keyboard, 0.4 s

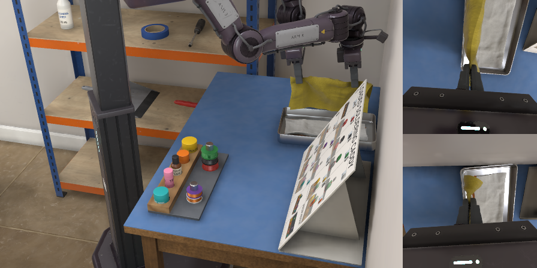R 431 823 1550, 15 99 -4, -22 -1 -97, 2. L 268 822 1588, 15 99 -4, -22 0 -98, 2. Base. Camera 1755, -2 54 84, 100 4 0

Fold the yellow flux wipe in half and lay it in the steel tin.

R> w14 q1 L> w10 q1 B 0 0 -1.1
